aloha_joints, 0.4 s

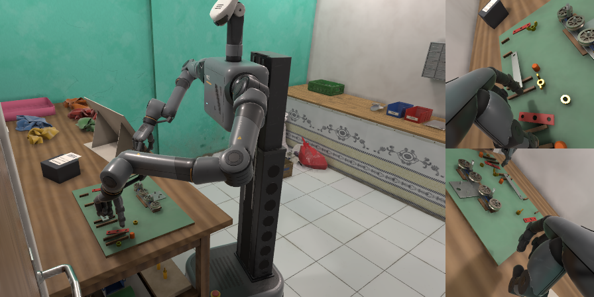R joints -11 85 -33 141 29 -34 35, 383 -215 877, 0 0 -100, 81 59 0, 11, tips 17 27 108, 26 65 109, 6 44 75, -13 40 67. L joints 29 54 -40 99 73 -62 -28, 554 210 844, -8 12 -99, -45 88 14, 48, tips 17 -4 124, 28 -91 125, 6 -44 75, -13 -40 66. Torso joints 696. Base. Camera 569 1180 1511, -35 -85 -40, -93 37 3
[0.507, 0.935, -0.701, 1.728, 1.276, -1.083, -0.486, 0.50, 0.017, -0.004, 0.124, 0.028, -0.091, 0.125, 0.006, -0.044, 0.075, -0.013, -0.040, 0.066, -0.199, 1.483, -0.581, 2.456, 0.506, -0.598, 0.603, 0.12, 0.017, 0.027, 0.108, 0.026, 0.065, 0.109, 0.006, 0.044, 0.075, -0.013, 0.040, 0.067, 0.696, 0.000, 0.000, 0.000]

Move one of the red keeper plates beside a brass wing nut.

[0.316, 0.917, -0.663, 1.872, 0.787, -0.951, 0.188, 0.46, 0.017, -0.005, 0.124, 0.027, -0.087, 0.125, 0.006, -0.044, 0.074, -0.013, -0.040, 0.066, -0.200, 1.483, -0.580, 2.456, 0.506, -0.598, 0.603, 0.12, 0.017, 0.026, 0.108, 0.026, 0.065, 0.108, 0.006, 0.044, 0.075, -0.013, 0.040, 0.067, 0.696, 0.000, 0.000, 0.000]
